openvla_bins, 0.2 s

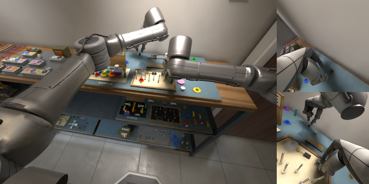R 147 -110 627, 1 62 79, 16 -78 61, 2, tips 17 38 134, 17 65 135, 7 48 68, -11 47 60. L 7 -281 749, 7 58 81, 85 39 -35, 9, tips 16 -32 134, 17 -69 136, 7 -47 81, -11 -44 71. Base. Camera 1297, 0 -68 -74

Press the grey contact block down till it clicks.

128 128 129 128 128 128 0 128 128 128 128 128 128 128 128 128 128 128 128 128 128 128 128 128 128 22 128 128 128 128 128 128 128 128 128 128 128 128 128 128 128
